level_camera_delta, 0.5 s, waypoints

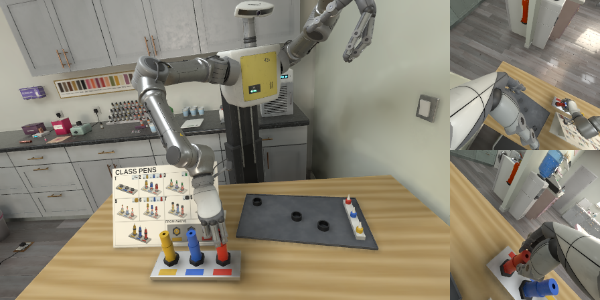R -76 479 489, 0 100 0, 18 0 -98, 21, tips 15 31 134, 26 68 135, 6 68 135, -11 43 69. L 251 7 603, -67 73 13, -52 -59 62, 104, tips 9 10 133, 25 -112 135, 6 -113 135, -11 -113 131. Base. Camera 593, -5 40 91, 99 12 0

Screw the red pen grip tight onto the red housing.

R500500500500593500484t502521494i498489497m500492497r500501494 L500500500 B500500500
